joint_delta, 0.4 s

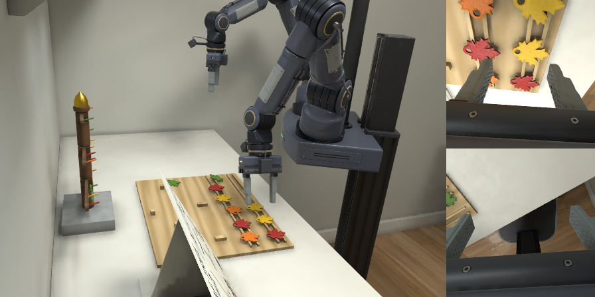R joints -30 37 4 89 -21 67 44, 446 3 286, 0 0 -100, 0 -100 0, 110. L joints 60 30 20 130 83 -41 -20, 237 455 76, -11 32 -94, -91 -42 -4, 63. Torso joints 574. Base. Camera 252 1440 591, 9 -93 -36, -99 -12 6

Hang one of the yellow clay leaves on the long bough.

R500500500500500500500500 L507530481499472501513500 B500500500
